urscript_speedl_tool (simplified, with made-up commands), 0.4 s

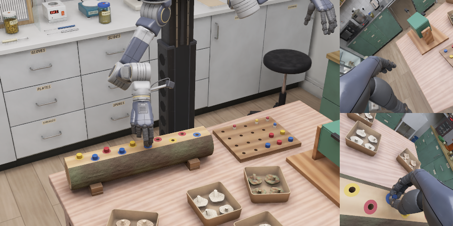R -81 922 1383, 0 100 0, 9 0 -100, 4, tips 15 38 125, 24 57 126, 7 57 125, -10 42 58, -22 41 53. L 581 679 1829, 0 100 0, -47 0 88, 96, tips 15 12 123, 21 -106 124, 4 -106 125, -13 -107 122, -28 -104 102. Base. Camera 1915, 0 51 86, 100 1 0

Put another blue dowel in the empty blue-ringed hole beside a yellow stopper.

right: speedl(in_tool([0.001, 0.000, 0.018, 0.00, 0.00, 0.00]), a=5)
right: rq_move(250)
right: set_thumb([-0.002, -0.017, 0.005])
right: set_index([0.002, 0.010, 0.003])
right: set_middle([0.000, 0.008, 0.003])
right: set_ring([0.000, 0.003, -0.002])
right: set_little([0.000, 0.000, 0.000])
left: speedl(in_tool([0.000, 0.000, 0.000, 0.00, 0.00, 0.00]), a=5)
left: rq_move(0)
left: set_thumb([0.000, 0.000, 0.000])
left: set_index([0.000, 0.000, 0.000])
left: set_middle([0.000, 0.000, 0.000])
left: set_ring([0.000, 0.000, 0.000])
left: set_little([0.000, 0.000, 0.000])
set_base([0.000, 0.000, 0.000])
